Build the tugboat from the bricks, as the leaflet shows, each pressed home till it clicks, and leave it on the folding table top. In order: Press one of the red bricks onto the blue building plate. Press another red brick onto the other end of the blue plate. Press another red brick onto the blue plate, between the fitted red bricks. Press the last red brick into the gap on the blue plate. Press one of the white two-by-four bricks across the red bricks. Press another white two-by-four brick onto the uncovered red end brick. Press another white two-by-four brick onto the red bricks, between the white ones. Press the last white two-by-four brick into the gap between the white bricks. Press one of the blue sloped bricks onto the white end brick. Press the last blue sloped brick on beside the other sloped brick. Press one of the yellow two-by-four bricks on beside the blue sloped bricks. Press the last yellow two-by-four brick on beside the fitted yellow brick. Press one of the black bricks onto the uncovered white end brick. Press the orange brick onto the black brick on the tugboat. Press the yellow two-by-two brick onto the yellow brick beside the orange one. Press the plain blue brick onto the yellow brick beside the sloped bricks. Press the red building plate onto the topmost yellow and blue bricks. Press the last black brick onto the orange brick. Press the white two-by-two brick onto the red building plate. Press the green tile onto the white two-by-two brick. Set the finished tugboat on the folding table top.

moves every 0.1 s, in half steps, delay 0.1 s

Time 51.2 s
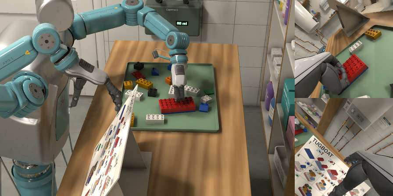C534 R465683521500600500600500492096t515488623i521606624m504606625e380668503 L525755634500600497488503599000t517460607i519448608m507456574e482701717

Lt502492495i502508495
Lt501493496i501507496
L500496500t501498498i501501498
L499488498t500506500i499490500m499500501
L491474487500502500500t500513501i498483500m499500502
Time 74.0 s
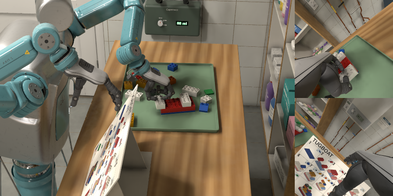C534 R465683521500600500600500492096t515488623i521606624m504606625e380668503 L509752629501600498401500489010t518471606i518436607m506455564e482673694

Lt499504500i499497500
L500490500500504498500i499497500
L497472503500508498500i500499500
L492468506500518500500m500501503
L489482510500528500500t500499500m500500506
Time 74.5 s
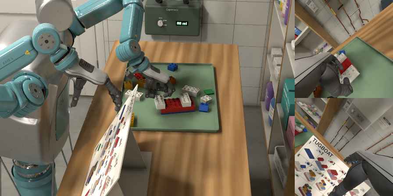C534 R466683520500600500600500492096t515488623i521606624m504606625e380668503 L508748629501600498400501493017t517475606i517432607m506455564e481672695

L487498513500536500500m500500506
L487502513502538500500m500500506
L485502513502538500500m500501505
L485500513500538500500i500500501e485506548
L485500513500538502500m500500502e482504549
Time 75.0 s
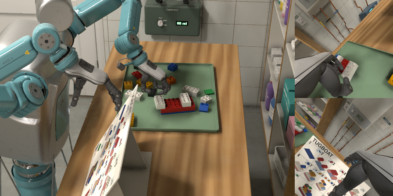C534 R466683521500600500600500492096t515488623i521606624m504606625e380668503 L504748633501600499403501526015t517474606i517432607m506457573e478673707

L485500513500538502500e481504547
L485502513500538500500
L485502513500540500500
L487500513500540500500
L485502513500538500500
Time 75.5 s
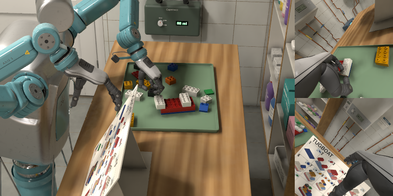C534 R466683521500600500600500492096t515488623i521606624m504606625e380668503 L500748636500600499419501559015t517474606i517432608m506456574e474675719

L485502513500538500500
L485502513500538500500
L485500513502538500500e484504523
L484502515502538500500e483498519
L487502513500538500500e487508520
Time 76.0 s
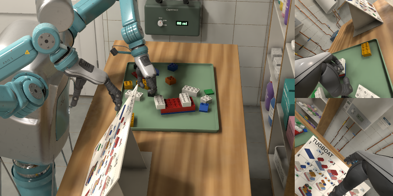C534 R466683521500600500600500492096t515488623i521606624m504606625e380668503 L496748640500600499444500583015t517474606i517432608m506456574e469677727

L487502513500540500500e491518522
L485500513500540500500e494520517
L485502513500540500500
L485502513502538500500
L484502515502538500500
